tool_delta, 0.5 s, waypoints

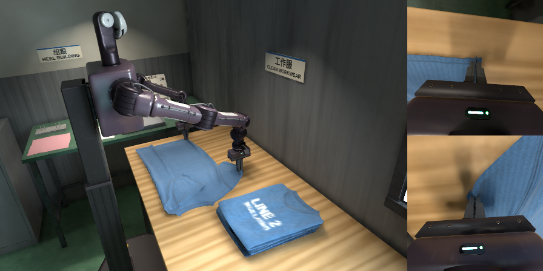R 136 828 1269, 1 100 0, -92 1 -40, 3. L -167 828 1671, 1 100 0, 92 -1 40, 3. Base. Camera 842, -3 44 90, 100 6 0

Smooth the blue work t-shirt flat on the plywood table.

R501502504499500500497 L500498504501500500497 B500500500
